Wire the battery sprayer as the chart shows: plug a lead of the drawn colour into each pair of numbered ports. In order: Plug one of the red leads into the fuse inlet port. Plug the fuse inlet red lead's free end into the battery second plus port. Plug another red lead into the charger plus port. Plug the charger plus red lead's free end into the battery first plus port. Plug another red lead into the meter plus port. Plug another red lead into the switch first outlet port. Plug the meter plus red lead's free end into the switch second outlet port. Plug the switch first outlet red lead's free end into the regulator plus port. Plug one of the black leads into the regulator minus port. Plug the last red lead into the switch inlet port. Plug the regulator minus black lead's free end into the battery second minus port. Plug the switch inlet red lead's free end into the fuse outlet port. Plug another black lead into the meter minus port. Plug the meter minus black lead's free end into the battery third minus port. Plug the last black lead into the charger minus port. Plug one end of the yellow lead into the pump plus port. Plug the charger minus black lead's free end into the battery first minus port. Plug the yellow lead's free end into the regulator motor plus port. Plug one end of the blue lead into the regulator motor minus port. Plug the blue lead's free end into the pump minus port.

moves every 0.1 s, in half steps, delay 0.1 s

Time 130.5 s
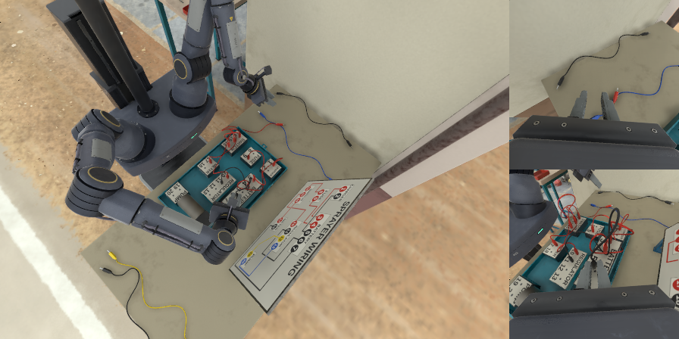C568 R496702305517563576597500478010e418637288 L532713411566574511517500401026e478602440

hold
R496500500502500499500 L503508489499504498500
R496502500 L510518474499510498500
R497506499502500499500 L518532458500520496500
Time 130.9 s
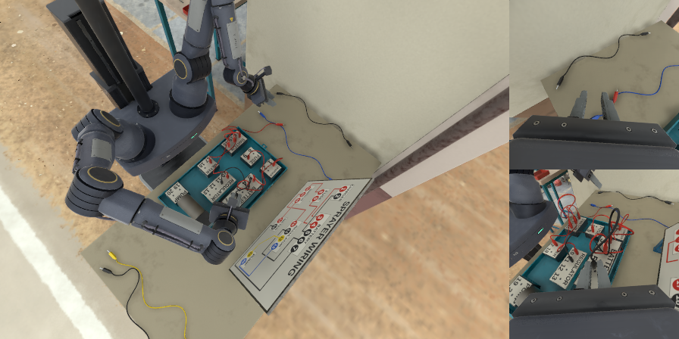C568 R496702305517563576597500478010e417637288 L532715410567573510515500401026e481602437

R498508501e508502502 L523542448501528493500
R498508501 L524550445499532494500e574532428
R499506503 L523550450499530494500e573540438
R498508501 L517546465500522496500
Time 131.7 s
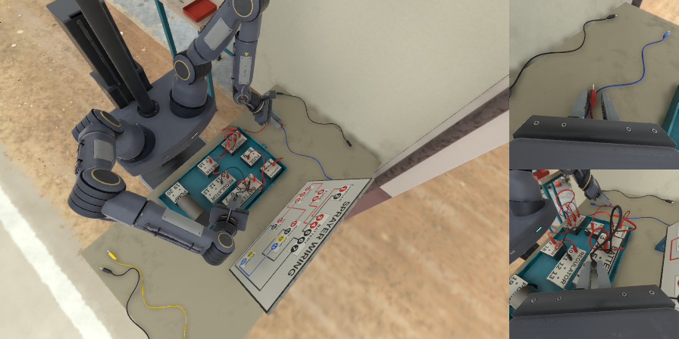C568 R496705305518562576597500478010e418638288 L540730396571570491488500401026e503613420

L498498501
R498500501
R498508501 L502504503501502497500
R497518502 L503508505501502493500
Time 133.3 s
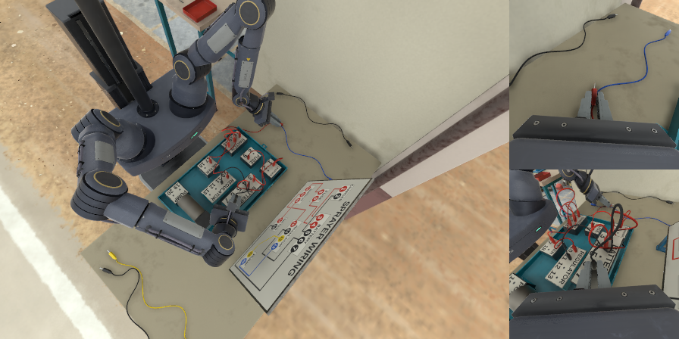C568 R496707305518560578598500478010e419641287 L541733396573568490487500401010e507617417

hold
R498518501
R498508501
R498498501
R498496501
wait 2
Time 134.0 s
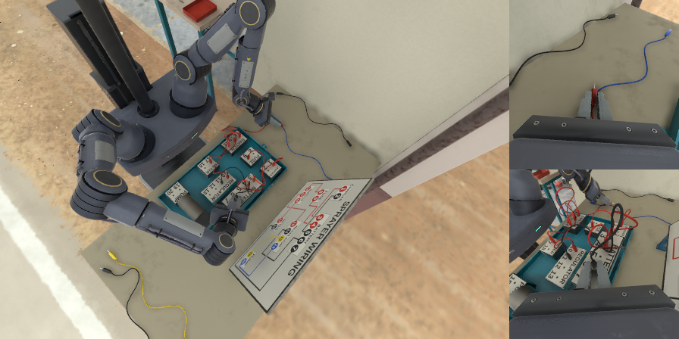C568 R496707305517562577598500478010e419639287 L541733396573568490487500401010e507617418

R497496499500500500510
R497496499500500500507
hold
hold
R498498501 L497498499
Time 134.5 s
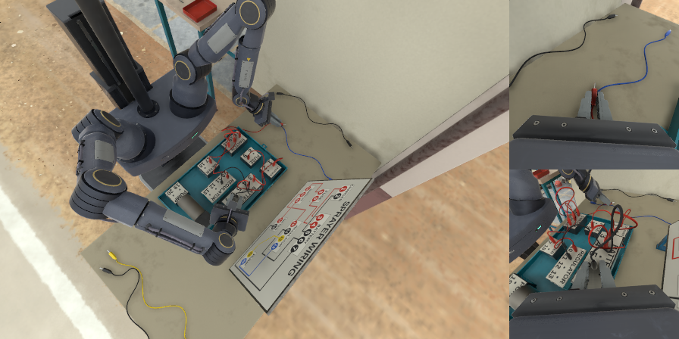C568 R496707305517562577598500478020e419639287 L541733396573568490487500401010e507617418

R497484495 L496488500
R495468487499502498500 L494476501499500503500
R493450479493506499500 L491466500501496511500
R492442477488512502500 L487462498503492517500
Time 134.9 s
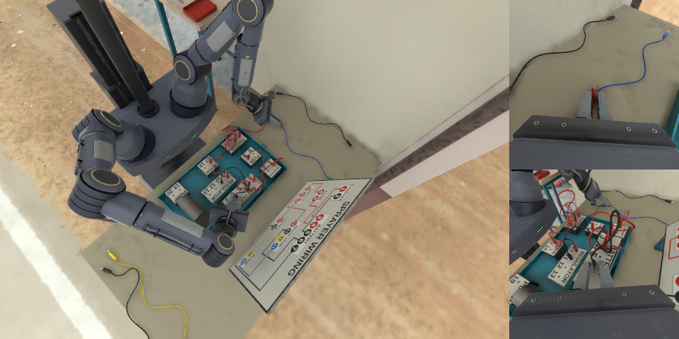C568 R495703303518562576597500477017e417636288 L540730396572569491487500401010e501612421

R489440476482520505500 L484460493503490521500
R483448473479524507500 L484462488502488524500
R472462470475526509500 L485464481501488527500
R460480470476528511509 L483468478500488528500
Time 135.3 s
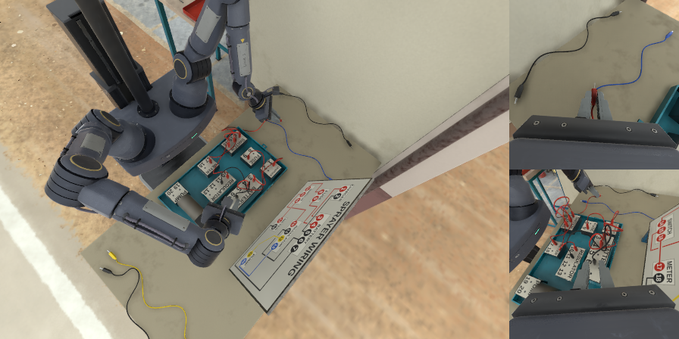C568 R493691297526573564593500463017e409624294 L537722394561580497495500400010e487604428

R451498470476528511500 L479470475500488528500
R446510473477526513500 L479472475500488528500
R444512474478526515500 L478476473500488528500
R444514474477528516500 L477478472500488528500
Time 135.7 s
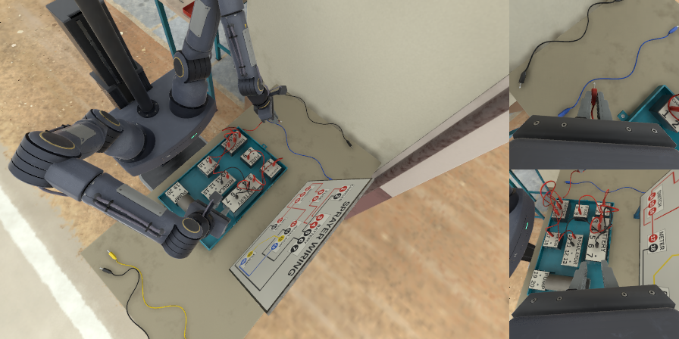C568 R482691291529585545583500445026e399615301 L534715389544590501503500400010e482602431

R444514474478528517500 L474480471498488529500
R444514474480528518500 L476480470498488529500
R447512475483526519500 L476482470497488527500
R444514474481526520500 L475482468497488527500
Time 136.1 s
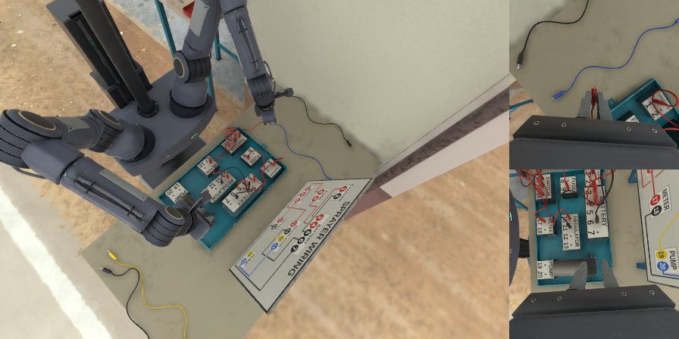C568 R471694285526593525571500429026e393609308 L529711382525597503512500401010e484603430

R444514474481526520500 L475482468494488526500
R445514476482528521500 L476482470494488526500
R445514476485528522500 L476482470494488526500
R445514476488526523500 L476482470494490526500
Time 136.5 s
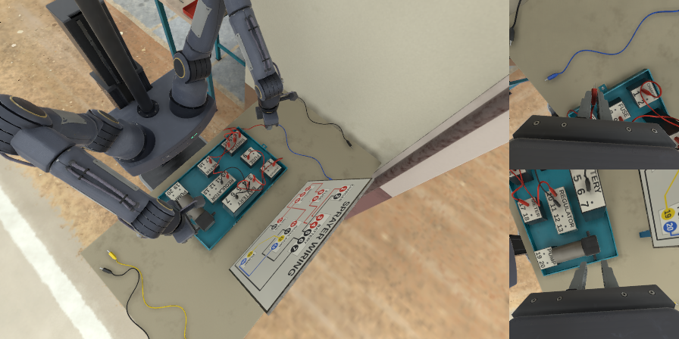C568 R460697280515598509555499417026e391606312 L524707375506600501521500402010e486604428

R443514472489526525500 L475482468494490526500
R444514474489526525500 L478482469493488525500
R444516474489528525500 L478482469491488526500
R445516476489528525500 L476480470491488526500
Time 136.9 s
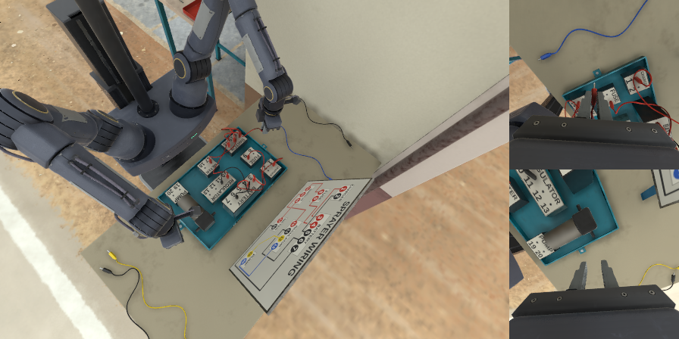C568 R448701274498600499538500407026e392606314 L519704368487599496529500404010e489605426

R445514476491526526500 L477480472491488526500
R445514476494526526500 L479480471491488526500
R444514474494528526500 L478482469490488526500
R444514474494528526500e536512491 L476486470489488525500
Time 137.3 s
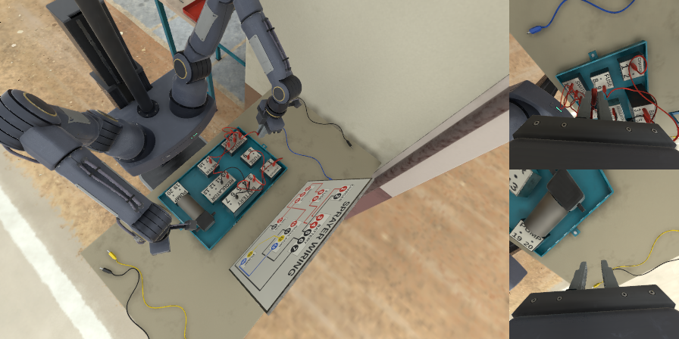C568 R437704268479598496518500402026e397607312 L515700362469594488537500407010e493607424

R445514476497526527500 L480504477489488525500
R445514476499526526500 L486522483489488525500
R444516474501528527500 L492536491488488523500
R446514473501528527500 L496540498488488523500
